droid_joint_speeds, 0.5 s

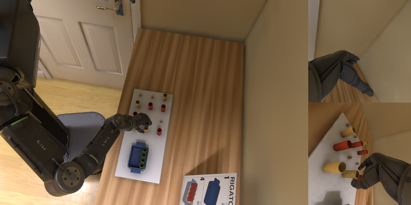R joints 47 51 -90 104 2 -40 34, 496 -183 65, 39 -29 -87, 64 77 3, 21, tips 13 15 105, 12 62 106, 6 36 62, -8 34 55, -18 32 50. L joints 138 50 -120 139 -133 75 6, 506 136 530, 74 -57 -34, -54 -82 19, 81, tips 13 10 103, 18 -89 104, 3 -89 105, -11 -90 102, -24 -88 86. Torso joints 925. Camera 476 -567 1165, 6 42 -91, 100 -9 2

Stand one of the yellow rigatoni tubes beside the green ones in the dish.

[0.00, 0.00, 0.00, -0.01, 0.00, 0.00, 0.00, 0.91, 0.000, 0.013, 0.000, 0.002, -0.019, 0.000, 0.000, 0.000, 0.000, 0.000, 0.000, 0.000, 0.000, 0.000, 0.000, 0.00, 0.00, 0.00, 0.00, 0.00, 0.00, 0.00, 0.00, 0.000, 0.000, 0.000, 0.000, 0.000, 0.000, 0.000, 0.000, 0.000, 0.000, 0.000, 0.000, 0.000, 0.000, 0.000, 0.000]
